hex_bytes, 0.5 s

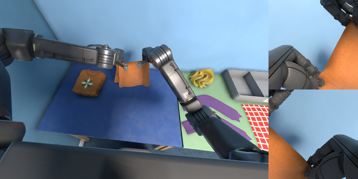R 59 428 461, -2 96 27, -23 -26 94, 1, tips 12 30 105, 18 44 106, 2 43 107, -10 38 102, -23 40 92. L -73 427 447, -2 97 26, -29 24 -93, 0, tips 16 -31 105, 18 -44 106, 4 -42 106, -11 -38 102, -23 -40 92. Base. Head 4 57. Camera 1496, 0 84 54, 100 0 0

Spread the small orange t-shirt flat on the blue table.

78D7A083B9068BD562FFF8008008008008008008008008008008008008008008009469657E36B77F3537FFF800800800800800800800800800800800800800800800800800800800800
